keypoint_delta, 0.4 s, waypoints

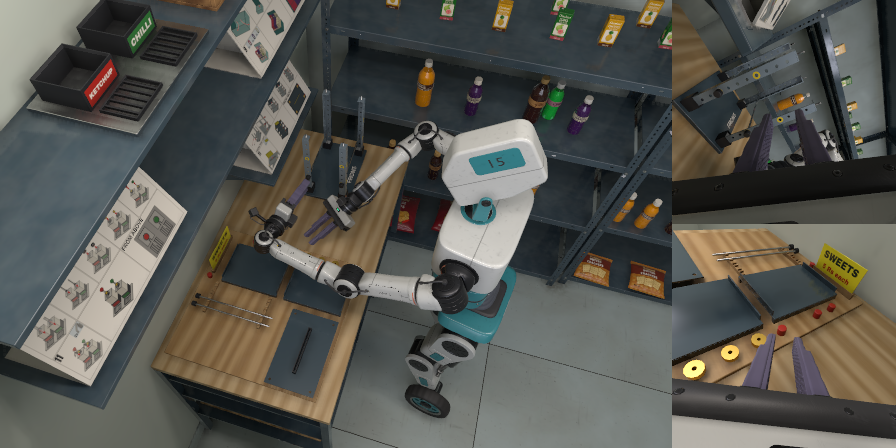R -105 1661 1035, -74 55 -39, -51 -7 86, 26. L -119 1469 1121, 47 5 88, 25 -97 -7, 34. Base. Camera 1727, -1 83 55, 100 1 0

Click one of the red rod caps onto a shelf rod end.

R448547468490478493493484495 L500500500 B500500500
